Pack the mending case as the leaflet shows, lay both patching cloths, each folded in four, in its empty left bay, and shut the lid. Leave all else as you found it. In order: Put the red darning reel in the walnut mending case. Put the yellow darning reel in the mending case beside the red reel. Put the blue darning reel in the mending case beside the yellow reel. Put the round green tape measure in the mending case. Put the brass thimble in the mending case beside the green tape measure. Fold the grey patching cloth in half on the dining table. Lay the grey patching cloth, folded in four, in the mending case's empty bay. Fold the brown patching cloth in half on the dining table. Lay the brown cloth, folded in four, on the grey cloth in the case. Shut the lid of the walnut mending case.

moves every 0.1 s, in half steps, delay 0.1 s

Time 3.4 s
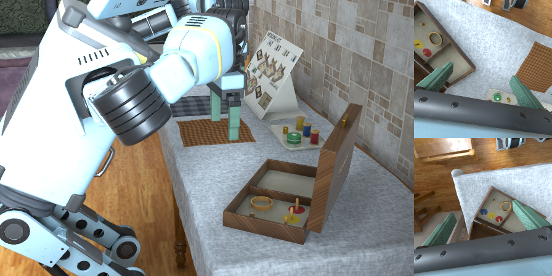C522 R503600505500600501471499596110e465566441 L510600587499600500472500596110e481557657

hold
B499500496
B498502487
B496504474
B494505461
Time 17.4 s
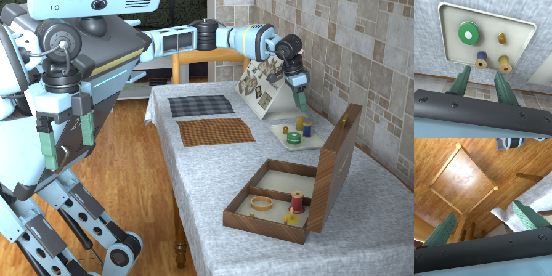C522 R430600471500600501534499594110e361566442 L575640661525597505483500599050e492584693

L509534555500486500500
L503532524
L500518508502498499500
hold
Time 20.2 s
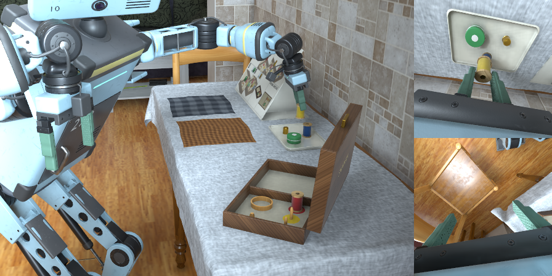C522 R430600471500600501534499594110e361566442 L573638650525597503490500600030e494582692

L479502396500524500500
L479502396500524500500
L477500393500524500500e526490460
L477500393500524500500
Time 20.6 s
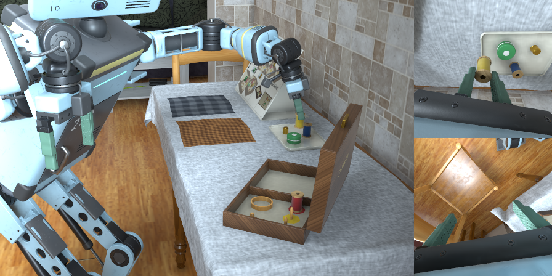C522 R430600471500600501534499594110e361566442 L568638628526597498508500600030e499582685

L479500396500524500500
L479502394499524502500
L479498394498524499500
L477500395498524499500
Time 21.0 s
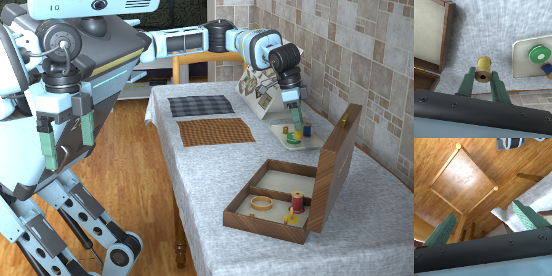C522 R430600471500600501534499594110e361565442 L563638604525597494526500597030e505581673

L476500397500524500500
L479500396500524500500e524496426
L479500396500524500500e521496423
L479498396500524500500e514496425
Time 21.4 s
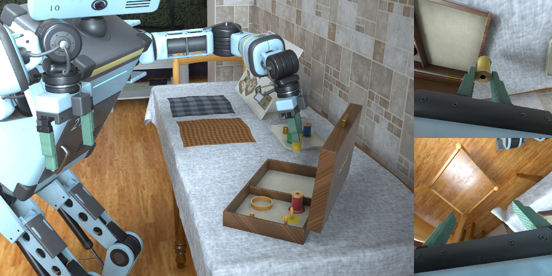C522 R430600471500600501534499594110e361565442 L558638581523597489543500590030e511581659

L479500396498524499500
L479500396498524499500
L476504397500524500500
L477498395501524498500
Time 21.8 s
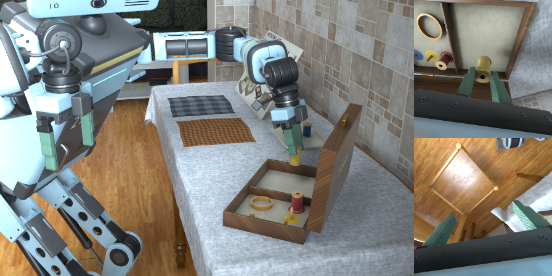C522 R430600471500600501534499594110e361565442 L553638558520597485559500581030e513581641

L479498396501524498500
L479498396500524500500
L479500396498524499500
L477508400499522498500
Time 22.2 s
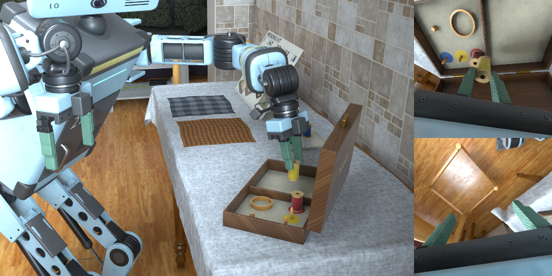C522 R430600471500600501534499594110e361565442 L548638535517597482573500568030e512582620

L479520408501522498500
L487534438500514500500
L494540471498506499500
L500530492
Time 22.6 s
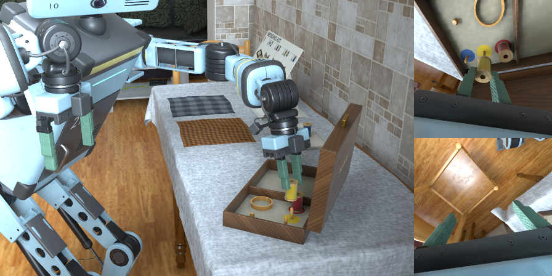C522 R430600471500600501534499594110e361565442 L544644519515597479581500558030e505586602

hold
hold
hold
L502506501
L504516501
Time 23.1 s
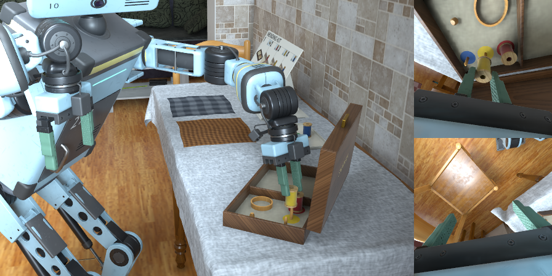C522 R430600471500600501534499594110e361565442 L544646518515597479582500558030e505588601

L502524499
L501526498
L500528500
L499532502
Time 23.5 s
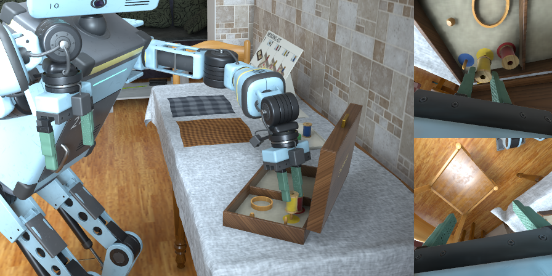C522 R430600471500600501534499594110e361565442 L544651518515597478581500558030e504590600

L500526500
L500516500
hold
L500502500
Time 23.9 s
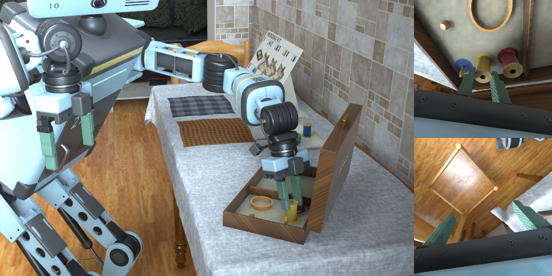C522 R430600471500600501534499594110e361565442 L544656518515597478581500558030e504593599

hold
hold
L500502500502500501510
L500502500502500501506
hold
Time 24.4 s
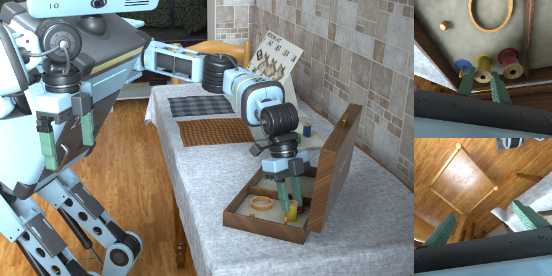C522 R430600471500600501534499594110e361565442 L544657518515597479582500558038e503593599

hold
L499482502
L499450502
L507432519498496499500
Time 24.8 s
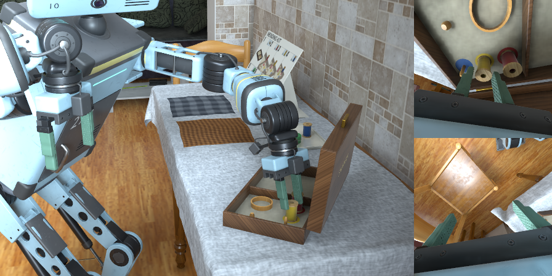C522 R430600471500600501534499594110e361565442 L544654518515597479581500558036e504593599

L514436550500486500500
L522456581500480500503
L526480597500476500500
L527496606499472502500
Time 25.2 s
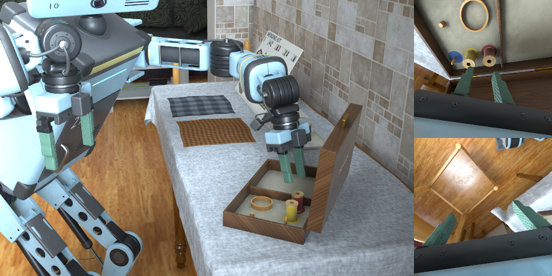C522 R430600471500600501534499594110e361565442 L548642531518597481575500567039e509585611

L528498604499472502500
L527498606500474500500
L527500606500474500500
L527500606502474501503
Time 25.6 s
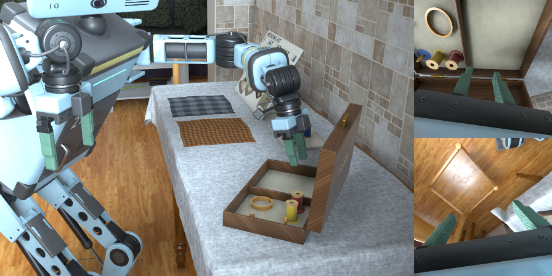C522 R430600471500600501534499594110e361565442 L554641554521596484559500581039e513584632

L527498606502472501500
L528498604500472500500
L529498607499472502500
L527498606499474502500
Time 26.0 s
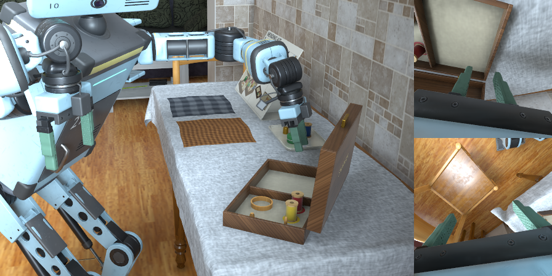C522 R430600471500600501534499594110e361565442 L561641578524596490541500591042e513583650

L527500606500474500500e482492568
L527500606500474500503
L527498606500472500500
L527498606502472501500
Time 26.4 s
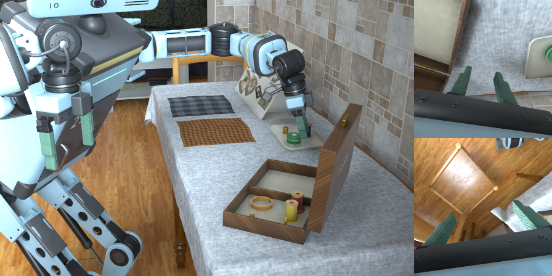C522 R430600471500600501534499594110e361565442 L567641601525597494522500598045e509582665

L527498606502474501500
L527498606500474500503
L527498606500472500500
L527496606500472500500
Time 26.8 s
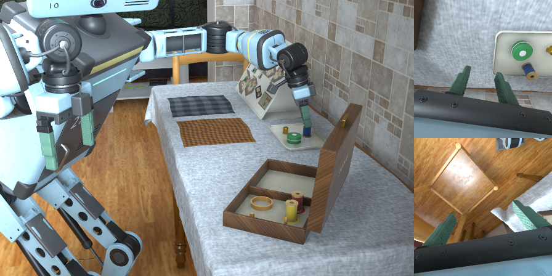C522 R430600471500600501534499594110e361565442 L573640624526597500501500600048e504583677

L527498606501472498500
L525500605501474498500e481494530
L525504605502474501500
L521514585500478500503
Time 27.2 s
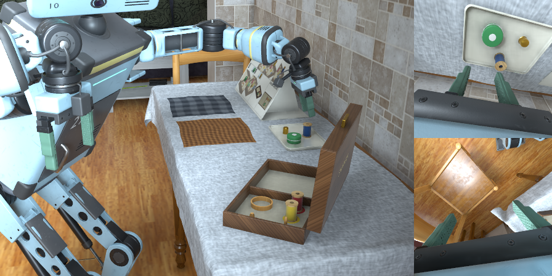C522 R430600471500600501534499594110e361565442 L579640648526597505480500598048e499583684

L512534551500486500500
L506534523
hold
L502502501
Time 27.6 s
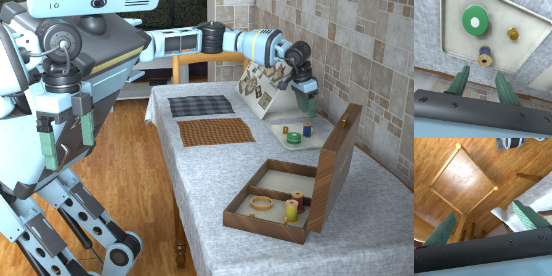C522 R430600471500600501534499594110e361565442 L581646658525597508472500596051e498585686

hold
hold
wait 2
L496524499
L494550498500498500500
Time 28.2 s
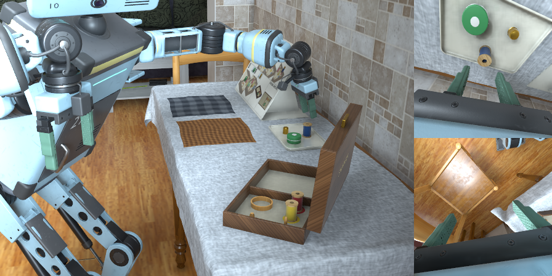C522 R430600471500600501534499594110e361565442 L582646657525597508472500596051e498585686

L496554499
L500542500
L500522500
hold
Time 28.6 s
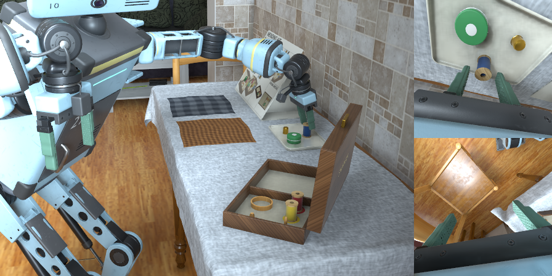C522 R430600471500600501534499594110e361565442 L581657658525597508471499596051e498589685

L500500500
L500500500500500500473
hold
hold
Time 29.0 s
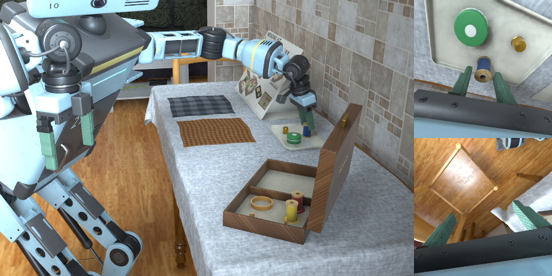C522 R430600471500600501534499594110e361565442 L581657657525597508471500596035e498589685

hold
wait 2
L500466500500500500490
L499432496500502500500
L493416475500506500500
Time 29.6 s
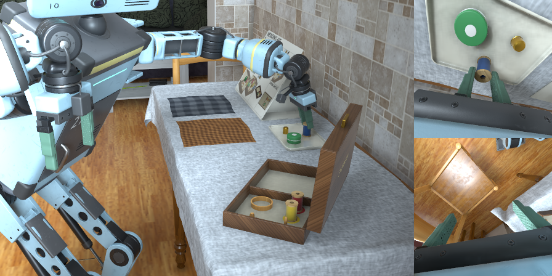C522 R430600471500600501534499594110e361565442 L581654657525597508471500596030e498588685

L486422450500512500500
L479448421500518500500e507478490
L473478400500524500500e517484478
L471496392499526502500
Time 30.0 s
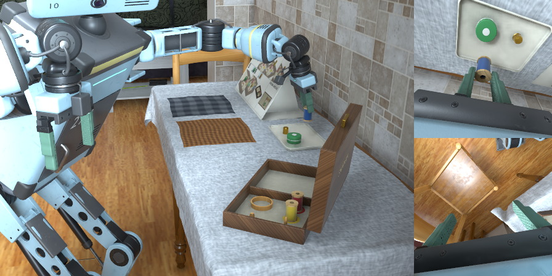C522 R430600471500600501534499594110e361565442 L578638647526596506480500598030e499583685

L472500390499526502500
L471500392500524500500
L471500392500526500500
L471500392500526500500
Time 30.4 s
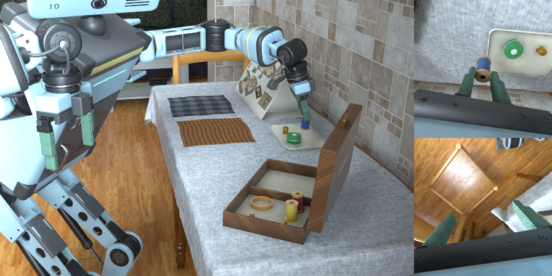C522 R430600471500600501534499594110e361565442 L571638623526597501499499600030e503582678

L471502392498526499500e523492449
L470500391498526499500e522494446
L469498393500526500500e522498440
L470502391500526500500
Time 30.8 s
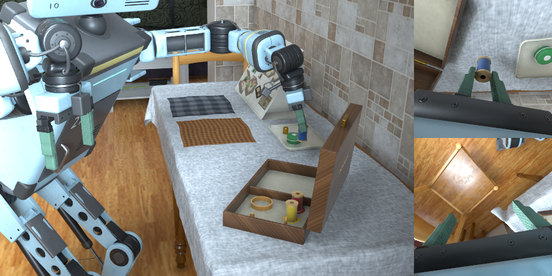C522 R430600471500600501534499594110e361565442 L565638600526596495518500598030e508581667

L471500392500526500500
L471502392500526500500
L471498392500526500500
L470498391500524500500
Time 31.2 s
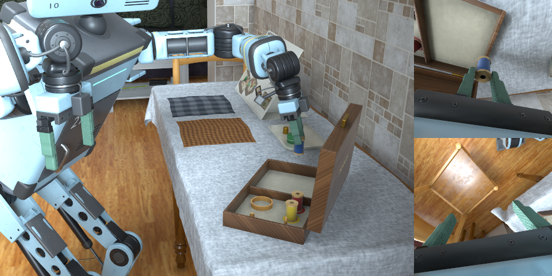C522 R430600471500600501534499594110e361565442 L558638576524597491538500593030e512582651

L471500393500524500500
L471500393498526499500
L469500393498526499500
L470500391500526500500
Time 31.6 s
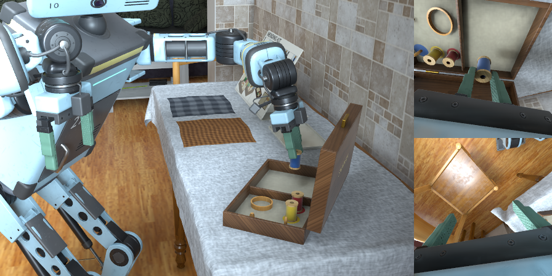C522 R430600471500600501534499594110e361565442 L551638552522597486555500584030e513582632

L471500392501526498500
L470498391499526498500
L469500393498526499500
L472506398500524500500
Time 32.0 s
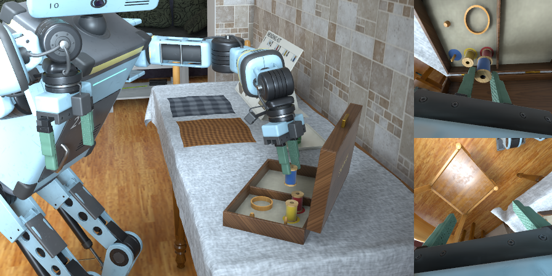C522 R430600471500600501534499594110e361565442 L544638528519597482570500571030e509583611

L474516403501522498500
L482532434501516498500
L491544468
L500530492498502499500
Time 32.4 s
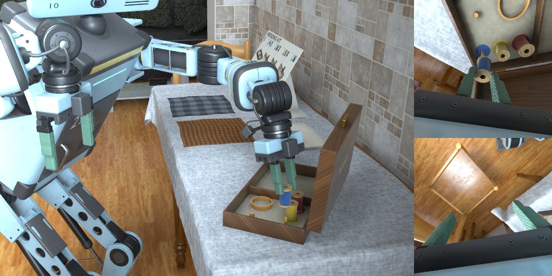C522 R430600471500600501534499594110e361565442 L538642508515597480581500559030e499586590

hold
hold
L500500500
hold
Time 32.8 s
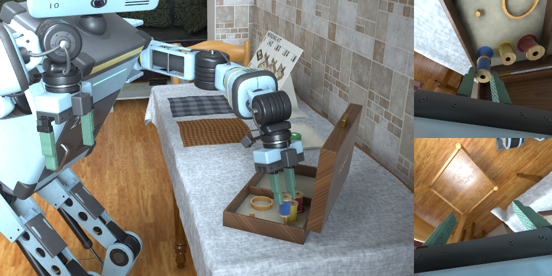C522 R430600471500600501534499594110e361565442 L538646507515596479581500558030e498589589

L500502500
L502508499
L506514500
L504522499
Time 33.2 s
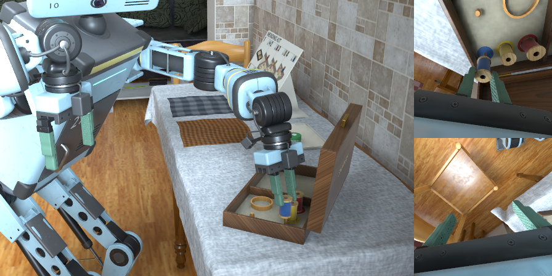C522 R430600471500600501534499594110e361565442 L539647507515597479581500558030e498589589

L502526501
L500532500
L502534501
L500526500
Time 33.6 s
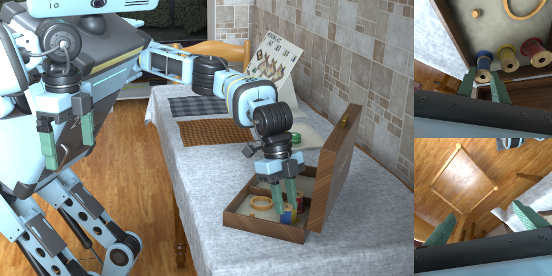C522 R430600471500600501534499594110e361565442 L539653507515597479581500558030e496592588

L500518500
hold
L500502500
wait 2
L500502500500500500510
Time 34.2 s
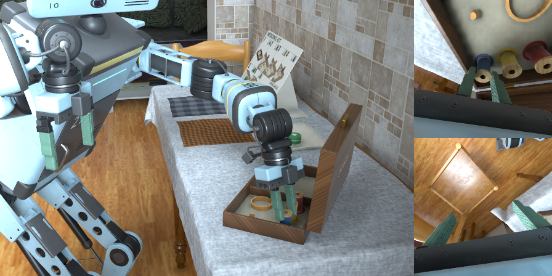C522 R430600471500600501534499594110e361565442 L539656507515597478581500558030e496594587

L500502500500500500505
hold
hold
L500482500
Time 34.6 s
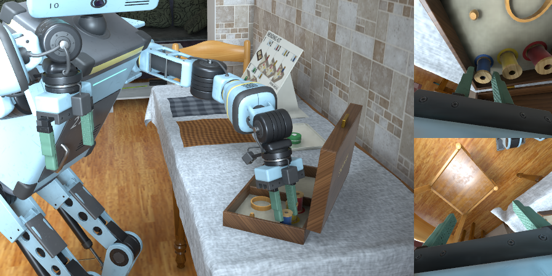C522 R430600471500600501534499594110e361565442 L539657507515597479581500558035e496594587

L500452500
L505434520500494500500
L509440553500486500503
L517458582500480500505
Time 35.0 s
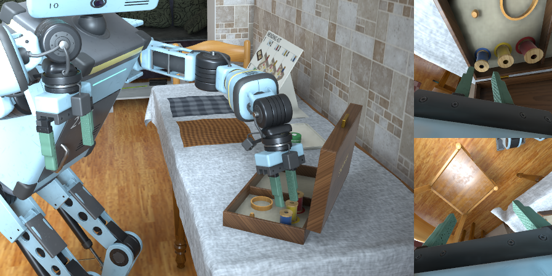C522 R430600471500600501534499594110e361565442 L540646510516596479580500561036e499590590

L521484598500476500500
L521500604499474502500
L521504606501472502500e530488603
L522502609501472502505
